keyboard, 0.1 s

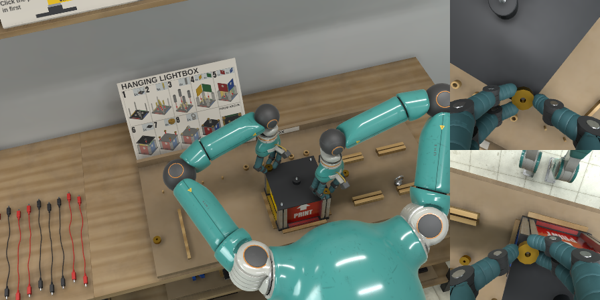R 204 1389 953, 1 100 0, -85 1 -52, 12, tips 0 -15 144, 12 10 145, -12 18 146. L 29 1388 1058, 0 100 0, -71 0 -71, 16, tips 0 17 145, 12 -17 147, -12 -14 146. Base. Camera 1549, -6 77 63, 100 8 0

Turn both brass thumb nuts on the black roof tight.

R> x12 L> r1 q2 z4 thumb 0 2 0 index 0 -2 0 middle 0 -2 0
